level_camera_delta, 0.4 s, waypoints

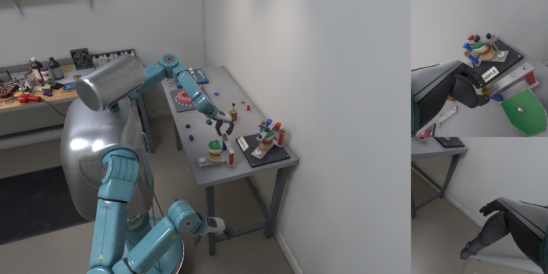R -10 851 457, -9 100 -2, 96 9 28, 96, tips 15 -12 123, 21 106 124, 4 106 125. L 64 834 1011, 0 100 0, -94 0 -35, 27, tips 15 -26 124, 24 -68 126, 6 -67 125. Base. Camera 963, -2 65 76, 100 4 0

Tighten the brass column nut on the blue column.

R500500500 L501504499500411500501t499501500i500500500m500500500 B500500500
